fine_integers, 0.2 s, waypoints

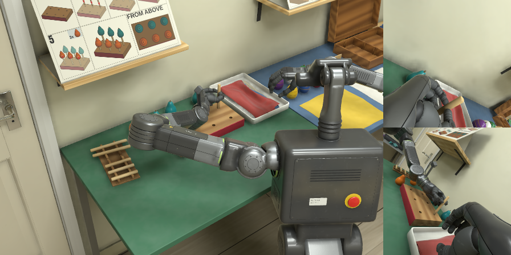R 542 55 127, 6 49 -87, 10 86 50, 26, tips 15 26 125, 21 67 126, 4 68 125, -12 68 122, -27 69 109. L 575 271 108, 53 -84 -10, -83 -54 13, 2, tips 17 -34 106, 19 -57 108, 7 -45 64, -10 -42 58, -21 -41 53. Base. Camera -870 431 1083, 78 -2 -62, -3 -100 0
54178,5502,12745,1785,30034,7981,2650,1514,2596,12481,2089,6736,12559,399,6756,12547,-1248,6817,12190,-2742,6944,10896,57476,27130,10848,17278,-8120,14569,152,1716,-3429,10590,1853,-5657,10765,655,-4506,6424,-1012,-4224,5776,-2141,-4105,5256,0,0,0

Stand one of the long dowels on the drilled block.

54179,5505,12743,1785,30035,7982,2686,1510,2605,12481,2094,6814,12551,429,6714,12534,-1229,6769,12169,-2747,6946,10893,57539,27116,10606,17281,-8116,14566,0,1678,-3623,10488,1929,-5221,10529,655,-4509,6417,-1048,-4177,5727,-2066,-4020,5334,9,-10,4
